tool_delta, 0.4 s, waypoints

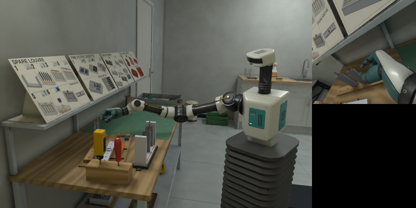R -304 438 1381, -33 31 -89, -94 0 35, 4, tips 15 33 124, 21 58 125, 7 45 63, -10 43 56, -22 41 51. Base. Camera 580, 1 23 97, 100 -2 0

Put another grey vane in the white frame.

R500500500499499501507t500496500i495507500m500499508r500498507l501498506 B500500500
